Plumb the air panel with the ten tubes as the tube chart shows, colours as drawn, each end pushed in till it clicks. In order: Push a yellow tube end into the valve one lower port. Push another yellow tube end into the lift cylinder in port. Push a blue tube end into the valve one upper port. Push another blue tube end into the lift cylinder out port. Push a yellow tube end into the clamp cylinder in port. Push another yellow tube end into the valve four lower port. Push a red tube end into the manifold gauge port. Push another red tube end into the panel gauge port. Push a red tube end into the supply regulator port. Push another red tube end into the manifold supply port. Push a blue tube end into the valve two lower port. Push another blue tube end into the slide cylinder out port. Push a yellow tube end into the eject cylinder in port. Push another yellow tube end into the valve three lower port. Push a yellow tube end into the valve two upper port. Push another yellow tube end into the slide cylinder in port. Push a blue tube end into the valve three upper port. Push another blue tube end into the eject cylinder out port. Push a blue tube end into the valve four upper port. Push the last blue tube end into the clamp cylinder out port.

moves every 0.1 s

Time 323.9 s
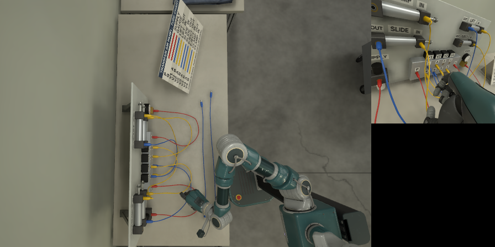C587 R496786169467592479430491571012t517528607i518566608m507543574r490540566l478539559e538711234

R515523482497481497500
R514524481497481497500
R513524480497481497500
R513522480497482498500e498520508
R514522481498482498500e498523508
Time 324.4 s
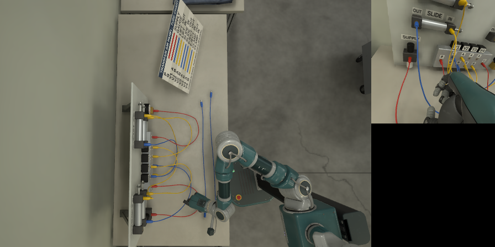C587 R504799158482592466410498543012t517528607i518566608m507543574r490540566l478539559e537719237

R515522481498481497500e499519506
R517521480498481497500e500520507
R519520479498481497500e500524506
R521520479499481497500e498520502
R521518480499482497500e499521503
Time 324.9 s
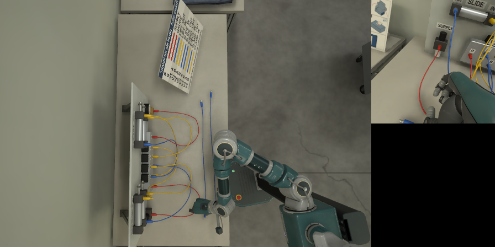C587 R514811148500592461401504509012t517528607i518566608m507543574r490540566l478539559e535730239

R520518481499482497500e500521504
R517518485499482497500e501517503
R514519487499484497500e501518504
R511523490499487497500e502522503
R507523493499490498500e502521503
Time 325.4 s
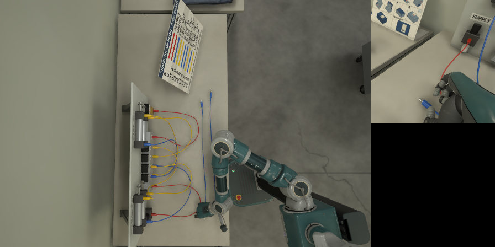C587 R522822141517591462402510480012t517528607i518566608m507543574r490540566l478539559e535741239

R504518497500493499500e503517503
R502511499
R501504499500499500500
R501501499
hold
hold
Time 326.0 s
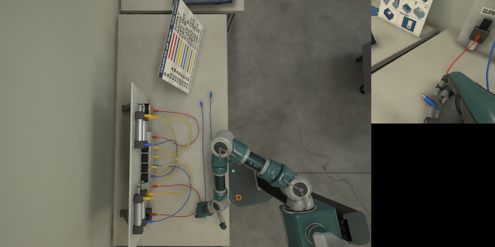C587 R522826140519591463404511476012t517528607i518566608m507543574r490540566l478539559e536746239

R501500499500501501500
R500501498500503501500
R500503497500505500500
R500504496500506500500
R500504496500506500500
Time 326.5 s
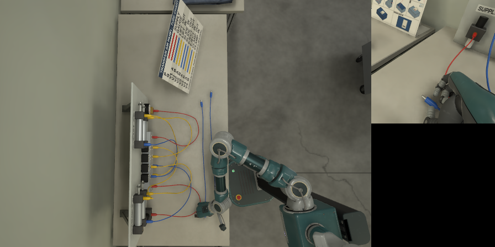C587 R522828139516591461402510483012t517528607i518566608m507543574r490540566l478539559e535748238

R500504497500504500500
R500505498500502500500
R500506499
R501506499
R502506499
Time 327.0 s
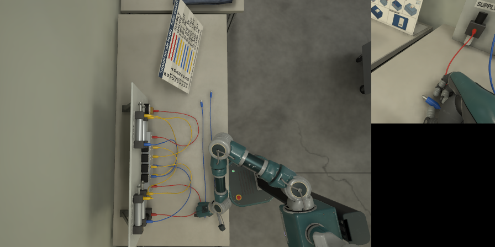C587 R521831139515591461402510486012t517528607i518566608m507543574r490540566l478539559e535751237

R501506499
R501505500
R501499499
R502499500
hold
hold
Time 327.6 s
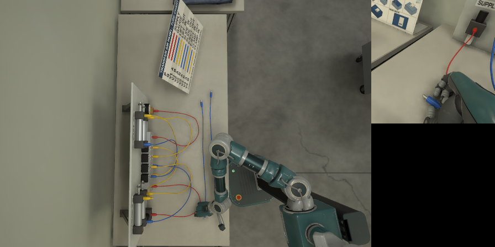C587 R521831139515591461402510486012t517528607i518566607m507543574r490540566l478539559e535752237

hold
R501500499
Rt500502500i500498501
Rt500505499i500495500
hold
Rt500504500i501495500
Ri501495500
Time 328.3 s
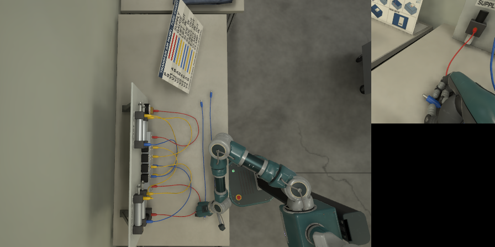C587 R521831139515591461402510486004t518533606i518560608m507543574r490540566l478539559e535752237

Ri501495500
Rt500497500i500499500
Rt501507496i501492496m500500499r500500499l501500499
Rt502516491i503485491m500500497r500500497l501500497
Rt503523487i504480486
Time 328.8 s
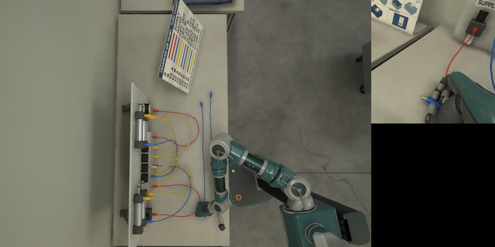C587 R521831139515591461402510486001t518534606i519557608m507543572r490540564l479539558e535752237

Rt503522487m500500497r500500497
R501500499i505480486m500500497r500500497l501500498
R501501500t503518489i504482488m500500497l501501498
Rt502514492i503486491m500500497r500500497l501501498
Rt501511494i502488493m500500497r500501497l500500498
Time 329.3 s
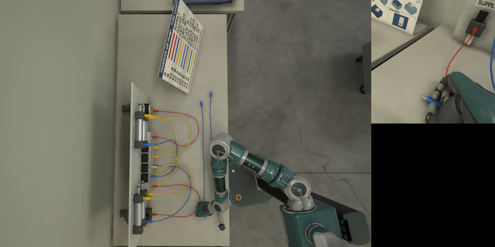C587 R521831139515591461402510486000t518535606i519557608m507544568r490540560l479540554e535752237

Rt501513493i503486492m500500497l500500498
R501501499t502515491i502484489m500500497r500501497l500500498
Rt503518489i498483488m500500497l500501498
Rt505520488i503481487m500501498r500501498
Rt505522486i505480485m500501498l500501499
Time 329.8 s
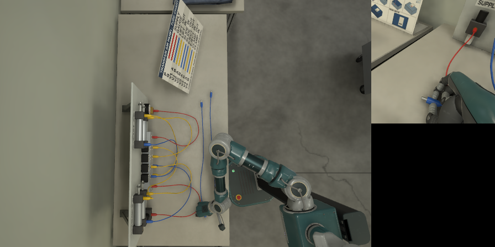C587 R521832139515591461402510486000t516535606i519556608m507544564r490541556l479541552e535752237

Rr499502499l500501499
hold
hold
Rl502497503
hold
hold
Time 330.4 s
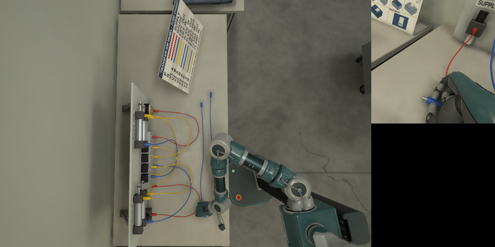C587 R521831139515591461402510486000t517535606i518556608m507545563r490543556l479539553e535752237

Rl501499502
hold
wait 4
R501495500
R501488501
R499479503500502500500
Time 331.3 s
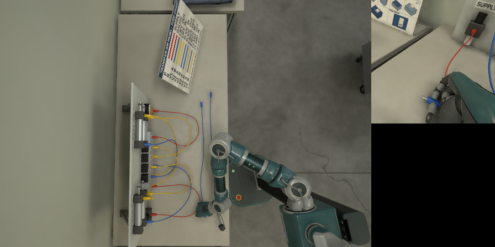C587 R521829139515591461402510486000t517535606i518556608m507545563r490543556l479538554e535751237

R497474506500505499500
R494469513500511498500
R490468520500516497500
R489467523500518496500e510478517
R488467524501518496500
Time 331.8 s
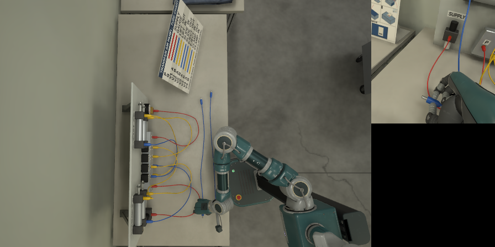C587 R516813147510590458401514508000t517535606i518556608m507545563r490543556l479538554e539741244

R487469527501518496500
R486471529501519497500
R486474531500519497500
R486478532500518496500
R485482533499519496500
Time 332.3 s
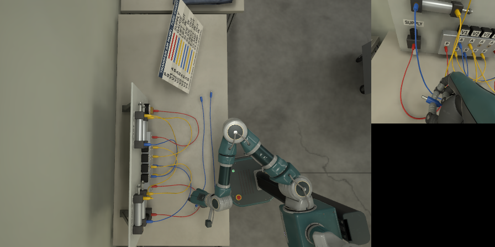C587 R508799164501590456411521540000t517535606i518556608m507545563r490543556l479538554e547734254

R485485532499519497500e516493515
R486487534499519497500e517494515
R486489535498519497500e518497515
R485491536498519497500
R484493536499518497500
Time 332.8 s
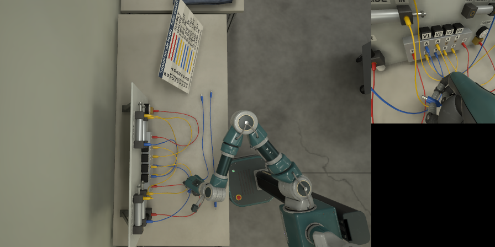C587 R499792183490588454432528568000t517535606i518556608m507545563r490543556l479538554e556732262

R484496534499518497500
R485498532498519498500
R484502532498519498500
R482506534498519498500
R480512533497519498500
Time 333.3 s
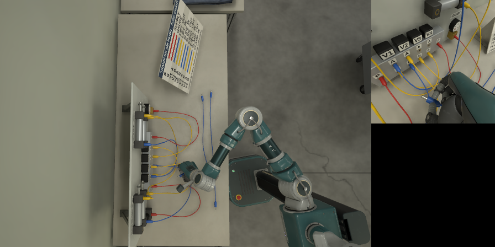C587 R489792201479587456461534585000t517535606i518556608m507545563r490543556l479538554e560733265

R479516532497519499500e500502500
R479520529497518499500
R479520525497518500500
R479518520498516499500
R477514515498513499500
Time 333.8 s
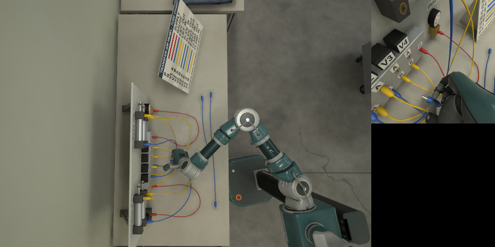C587 R477802217467585459492540591000t517535606i518556608m507545563r490543556l479538554e557735263

R475509510499508500500
R474505506
R479502503
R486500501
R494499499
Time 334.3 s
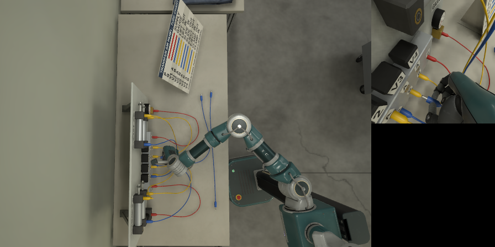C587 R464806220465585461498541591000t517535606i518556608m507545563r490543556l479538554e551736258

hold
hold
hold
R496499500
R490498500500500499500
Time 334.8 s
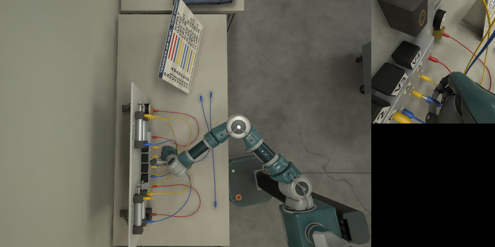C587 R463806220464585461498541591000t517535606i518556608m507545563r490543556l479538554e550736257

R487498500500500498500
R488497500
R492498500
R496498499
R498499499
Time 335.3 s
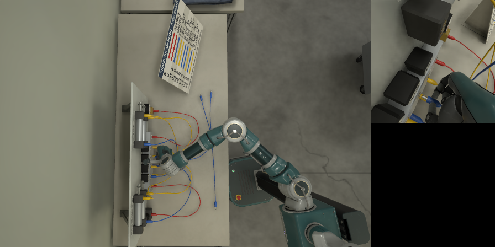C587 R457805221466585461499541591000t517535606i518556608m507545563r490543556l479538554e546737253

R498499499
R497499500
R497499500
R497499499
R497499499
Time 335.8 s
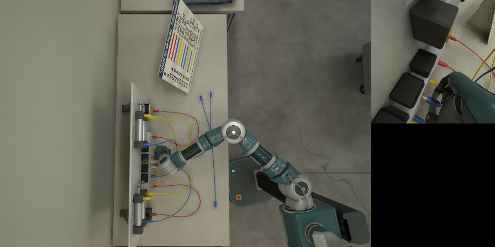C587 R455805221466585461499541591000t517535606i518556608m507545563r490543556l479538554e545737252

hold
hold
hold
R497499498
R495499498
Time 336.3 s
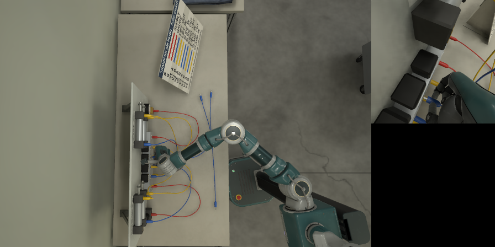C587 R454805221466585461499541591000t517535606i518556608m507545563r490543556l479538554e544737251

R494499498
R494498498
R493498497
R492498497
R493499497
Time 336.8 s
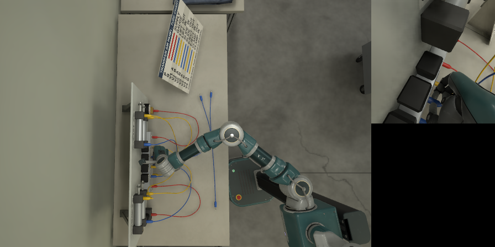C587 R452805221466586461499541591000t516536605i518557608m507545563r490543556l479538554e542737249

R494498498
R494498498500499500500
hold
hold
R498499498
